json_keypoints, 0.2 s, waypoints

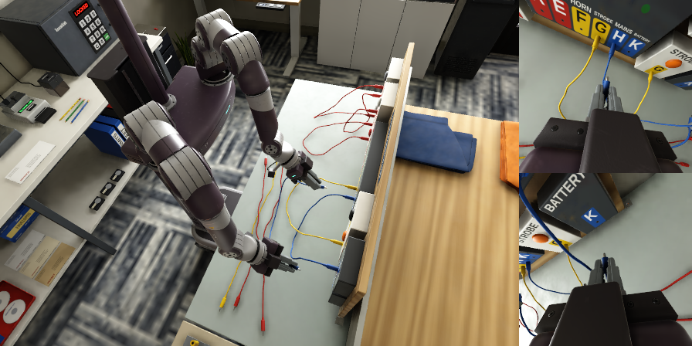R 511 -332 119, 68 16 -72, -17 -91 -38, 11. L 509 -51 152, 65 -2 -76, 15 -98 15, 11. Base. Camera 611 -561 1031, -29 47 -84, 92 36 -12
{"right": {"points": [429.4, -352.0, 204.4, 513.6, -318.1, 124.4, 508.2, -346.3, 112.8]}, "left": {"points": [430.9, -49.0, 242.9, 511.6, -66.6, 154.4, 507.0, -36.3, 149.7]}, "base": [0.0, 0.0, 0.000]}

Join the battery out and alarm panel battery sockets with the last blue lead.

{"right": {"points": [465.4, -363.4, 181.5, 544.1, -318.8, 102.1, 543.1, -336.8, 93.5]}, "left": {"points": [470.0, -64.7, 223.9, 548.0, -87.6, 135.1, 547.2, -67.9, 131.5]}}
